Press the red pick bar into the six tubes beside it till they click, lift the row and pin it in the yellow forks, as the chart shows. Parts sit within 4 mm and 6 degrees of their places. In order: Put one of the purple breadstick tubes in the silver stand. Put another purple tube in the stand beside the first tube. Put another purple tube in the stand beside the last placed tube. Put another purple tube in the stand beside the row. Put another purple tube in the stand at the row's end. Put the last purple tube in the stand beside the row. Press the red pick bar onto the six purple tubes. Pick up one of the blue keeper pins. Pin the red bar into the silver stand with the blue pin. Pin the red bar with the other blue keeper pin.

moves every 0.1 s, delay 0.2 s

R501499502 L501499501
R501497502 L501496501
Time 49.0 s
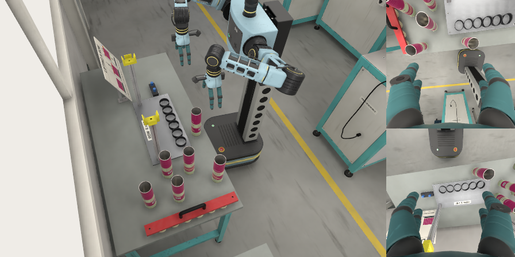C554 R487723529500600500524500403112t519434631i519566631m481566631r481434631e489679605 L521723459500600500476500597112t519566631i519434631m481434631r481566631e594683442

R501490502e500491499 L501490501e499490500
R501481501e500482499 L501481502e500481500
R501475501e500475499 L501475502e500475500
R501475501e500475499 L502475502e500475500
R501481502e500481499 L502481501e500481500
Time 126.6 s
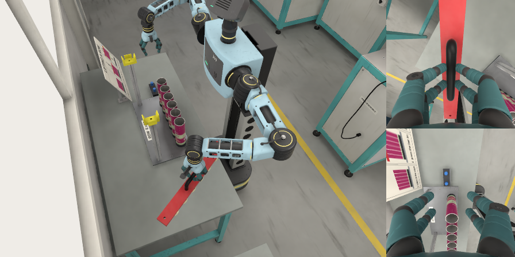C554 R439750572500600501593500536059t519462631i519538631m481538631r481462631e499689620 L502761382500600499415500553011t518514630i519487630m481487630r481514631e578697378

L495469551501477500500
L491476558501477500500
L488484564501477500500
L486490567501477500500e450487492
L486494569501478500500e441485495
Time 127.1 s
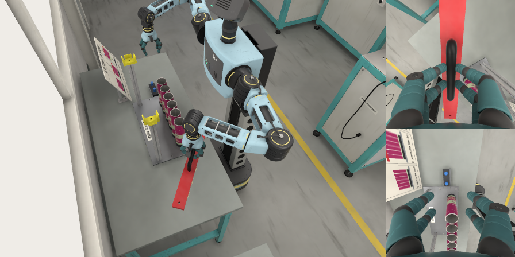C554 R439750572500600501593500536059t519462631i519538631m481538631r481462631e499689620 L500748402500600499402500521011t518514630i519487630m481487630r481514631e573695376

L486495569501478500500e433481501
L486495569501478500500e430480506
L486495569501478500500e426481514
L485495568501478500500e425483522
L484494568501479500500e426485530
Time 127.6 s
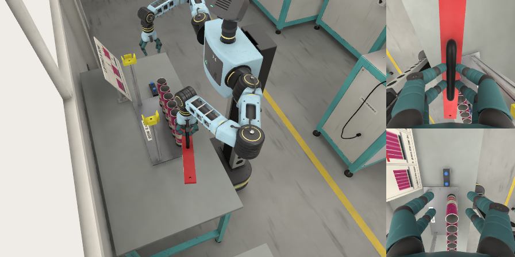C554 R439750572500600501593500536059t519462631i519538631m481538631r481462631e499689620 L492747433500600499401500485011t518514630i519487630m481487630r481514631e541687375

L483495568501484501500e429486538
L482495568501489501500t500479490i500533479m500532480e434489543
L481495567e440492548
L479496566e446495552
L478496566e453497554
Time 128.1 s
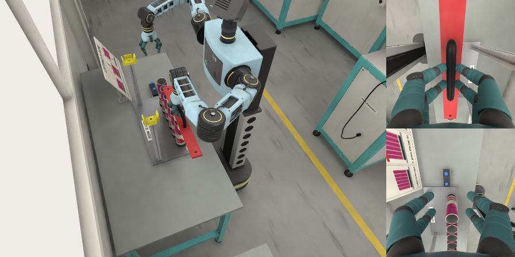C554 R439750573500600501593500536059t519462631i519538631m481538631r481462631e499689620 L484747458501600499407500464011t518514630i519487630m481487630r481514631e516683387

L478496566e459498557
L479496565e465501559
L479496563e471503559
L482497556e479502552
L485499546e485503545
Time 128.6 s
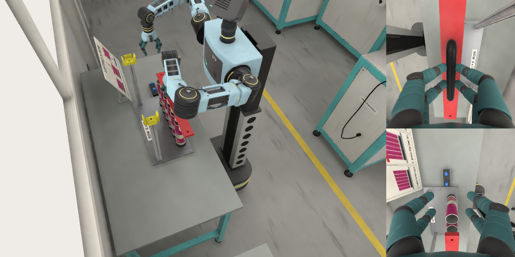C554 R439750573500600500593500536059t519462631i519538631m481538631r481462631e499689620 L474747486501600499407501463011t518515630i519487630m481487630r481514631e495682411

L491504531e491505530
L495508517e495506517
L499506507e497506509
Le499502503
hold
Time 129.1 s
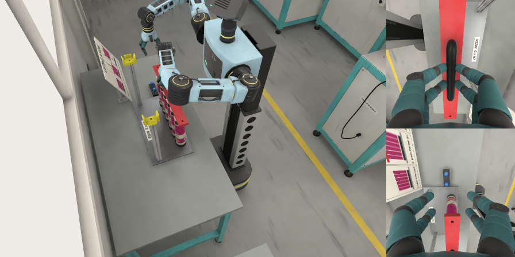C554 R439750573500600500593500536059t519462631i519538631m481538631r481462631e499689620 L468750501501600499407500463011t518515630i519487630m481487630r481514631e488684428

hold
hold
hold
hold
L503496499
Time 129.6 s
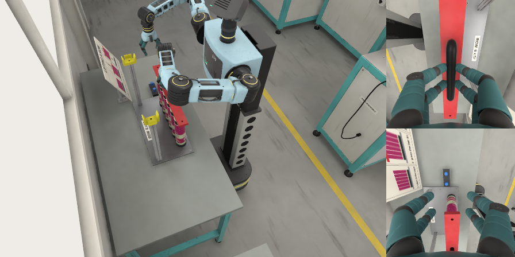C554 R439750573500600500593500536059t519462631i519538631m481538631r481462631e499689620 L468751502500600500407500463011t518515630i519487630m481487630r481514631e488685429

hold
L503495499
hold
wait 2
R506501491t500506500i500494500m500494500r500506500 L502501498501500500500
R510503481t500512500i500488500m500488500r500512500 L503506496502500501500
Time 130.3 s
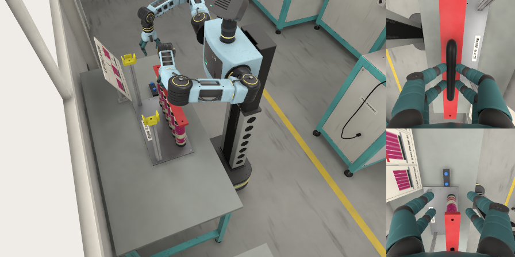C554 R439750573500600500593500536059t519462631i519538631m481538631r481462631e499689620 L468751502500600500407500463011t518515630i519487630m481487630r481514631e488685428

R515505467t500512500i500488500m500488500r500512500 L503510496
R519507456t500512500i500488500m500488500r500512500 L502510497
R522508449t500512500i500487500m500487500r500513500 L502511499
R524510446t500503499i500495499m500495499r500504499 L502512500
R525510445t500511496i500483494m500483494r500517494 L502513500
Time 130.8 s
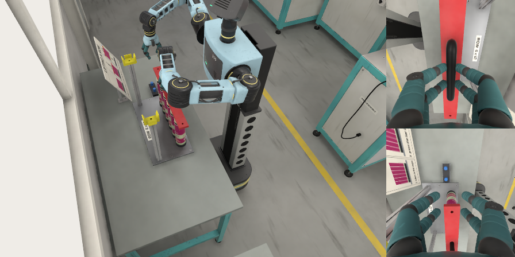C554 R443752564500600501593500536036t519475631i519527631m481527631r481473631e495690619 L468755501500600501407500463011t518515630i519487630m481487630r481514631e488686427

R525511445t500502499i500496499m500496499r500504499 L502512499
R524513448499500500500t500511497i500484495m500484495r500516495 L502510499
R522517453t500500502i500502502m500502502r500498502 L502507499
R517524464t500504499i500493498m500493498r500507498
R512528476t500495502i500505503m500505503r500495503e479515483 L502501499
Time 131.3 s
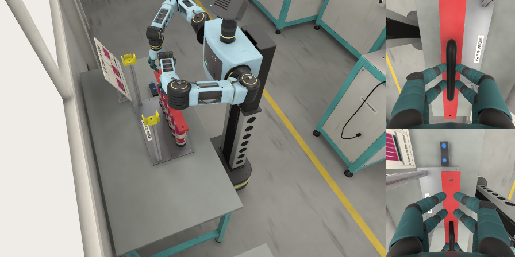C554 R452757541500600501593500536011t519486629i519512629m481512629r481487629e478698612 L468762501500600501407500463011t518515630i519487630m481487630r481514631e488690428

R507528487t500498501i500505502m500505502r500496502e489510491
R504523494t500497502
R502514498
hold
hold
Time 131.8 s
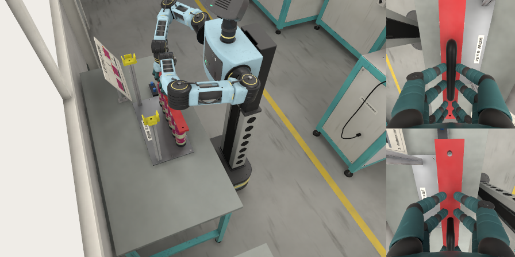C554 R457768531500600500593500536013t519485631i519514630m481514630r481487630e469705605 L468762501500600501407500463011t518515630i519487630m481487630r481514631e488690428

Lt500480490i500533478m500532479
hold
R501500499
R502505499 L502503499
R502510499 L502505499
R502512499 L502506499
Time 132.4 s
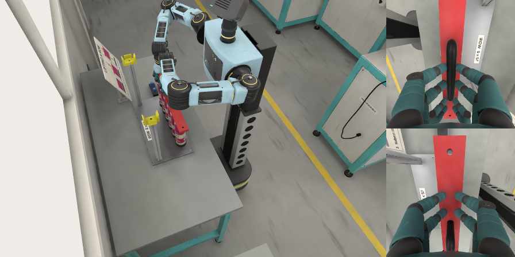C554 R457770531500600500593500536014t519485631i519515631m481515631r481486631e469705605 L468762501500600501407500463011t518515630i519487630m481487630r481514631e488690428

R501510499 L502507499
R501511500 L501508499
Rm500500501r500499501 L501508499
Ri500500501
R501510500t500502500i500498500m500498500r500502500
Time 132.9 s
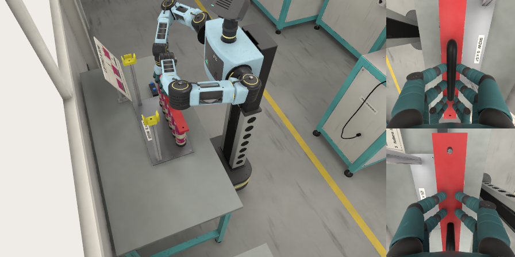C554 R457772530499600500593501536014t519485631i519515630m481515630r481486630e469706605 L469763501499600501407500463011t518515630i519488630m481487629r481515631e488690428

Rt500505499i500493498m500493498r500507498 Lt500478489i500531480m500531481
R500509500t500505498i500492497m500492497r500508497
R501499500t500501499i500497499m500497499r500503499
R502486501t500493501i500508501m500508501r500492501
R501468503t500487502i500515503m500515503r500484503 L501503500
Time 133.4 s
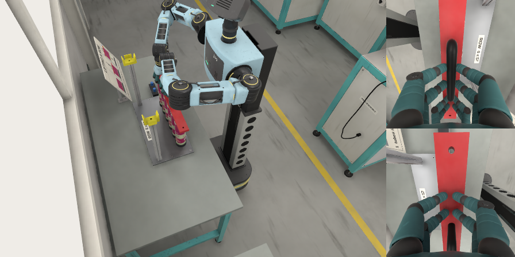C554 R457772530498600500593501536005t519488629i519510629m481510628r481491629e469706605 L469763501499600502407500463011t518515629i519488630m481487629r481515630e488690428

R499455507i500514502m500514502 L502498500
R493457518t500493501 L502492500
R488466531 L502487500
R482477545r500498500 L502483500
R480484555 L502481499
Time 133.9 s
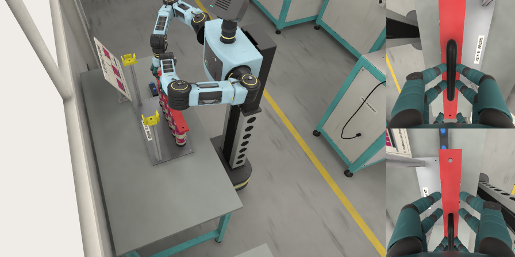C554 R455759534499600500593501536032t519476631i519524631m481524631r481476631e471702608 L468762501500600501407500463011t518515629i519487630m481487630r481515630e488690428

R478487559 L503485499
R477488560
R477489558
R478490555e527492506
R483492544501500500500
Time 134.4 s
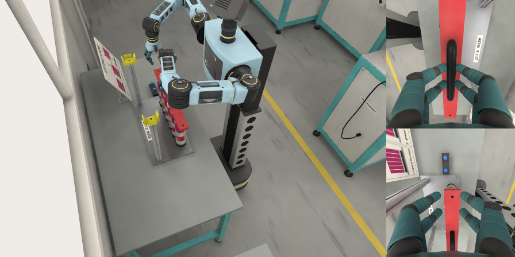C554 R444752560500600499593500536034t519475631i519525631m481525631r481475631e493690618 L469758501500600501407500463011t518515629i519487630m481487630r481515630e488688427

R489494532
R495497517
R499498507
hold
hold
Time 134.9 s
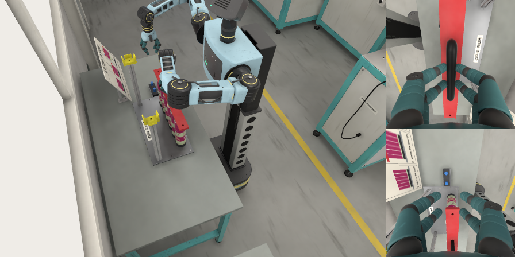C554 R438750573500600500593500536034t519475631i519525631m481525631r481475631e499689620 L468758501500600501407500463011t518515629i519487630m481487630r481515630e488688427

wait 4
R503500499
hold
hold
hold
L501500499
L501504499
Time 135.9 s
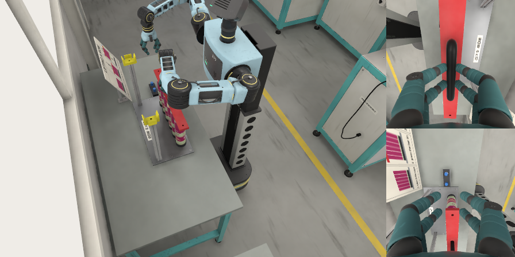C554 R439750573500600500593500536034t519475631i519525631m481525631r481475631e499689620 L468758501500600501407500463011t518515629i519487630m481487630r481515630e488688427

L502508499
L502508499
L502507499
L502506500
L502507499
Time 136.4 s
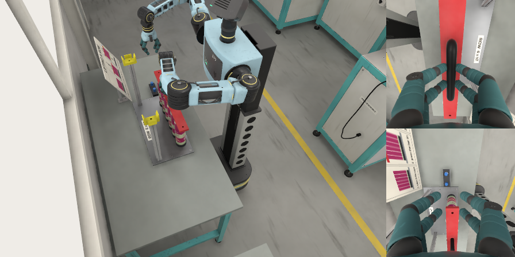C554 R438750573500600500593500536034t519475631i519525631m481525631r481475631e499689620 L468762501500600501407500463011t518515629i519487630m481487630r481515630e488690427

L502510499
L501510499
hold
hold
hold
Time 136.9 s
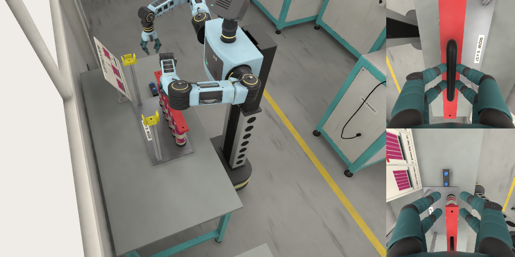C554 R439750573500600500593500536034t519475631i519525631m481525631r481475631e499689620 L469763501499600502407500463011t518515629i519488630m481487630r481515630e488690428

hold
L502509499
L502505499
L502501499
L502496499
L502490499
L502484499
L502479499
